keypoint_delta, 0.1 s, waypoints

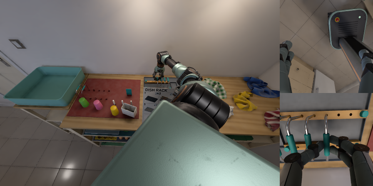R 168 626 682, -2 100 1, -100 -2 1, 7, tips 0 -12 146, 12 12 146, -12 12 147. L -239 734 -217, 6 100 -1, 75 -4 66, 126, tips 0 75 145, 12 -74 147, -12 -74 147. Base. Head -50 51. Camera 1602, 0 78 63, 100 0 0

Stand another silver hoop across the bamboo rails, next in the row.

R500504501494500500508500500t500511495i500491497m500491497 L501500499498501501498500501 B500500500 E504500
